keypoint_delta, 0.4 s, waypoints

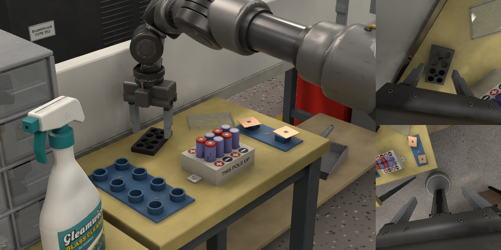R 342 372 1200, 0 100 0, 74 0 67, 110. L -94 646 1227, 0 100 0, 93 0 -38, 69. Camera 681, -1 46 89, 100 2 0

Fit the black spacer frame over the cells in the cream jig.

R500500500499500501499500500 L499521500
